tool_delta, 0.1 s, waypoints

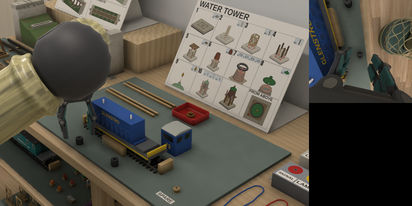R -205 674 1159, 0 100 -1, -96 0 -27, 56. Camera 734, 0 46 89, 100 1 0

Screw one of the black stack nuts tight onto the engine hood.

R500500500500500500472
